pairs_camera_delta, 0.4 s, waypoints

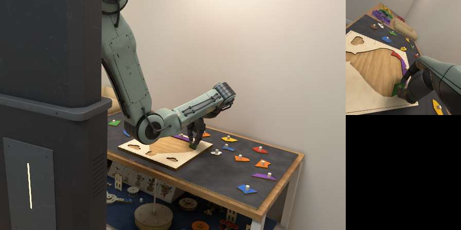R 87 100 1362, -9 94 34, -47 -34 82, 8, tips 19 37 148, 21 76 150, 8 53 84, -13 48 78. Base. Camera 579, 8 -94 -32

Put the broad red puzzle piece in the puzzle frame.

position x=+22 y=-27 z=-9 rotation rx=-0.5 ry=+7.2 rz=+2.4 thumb thumb_x=+0 thumb_y=+0 thumb_z=+0 index index_x=+0 index_y=+0 index_z=+0 middle middle_x=+0 middle_y=+0 middle_z=+4 ring ring_x=+0 ring_y=+0 ring_z=+1 | base forward=+0 left=+0 turn_left=+0.1
